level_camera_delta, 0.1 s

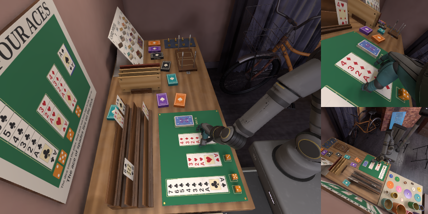R 144 681 381, -31 95 -2, -5 0 100, 44, tips 13 1 104, 12 78 105, 5 36 62. Base. Camera 1524, -3 77 64, 100 4 0

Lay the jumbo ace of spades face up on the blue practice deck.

R495490502500500502501t499499500i500500500m500500500 B500500500
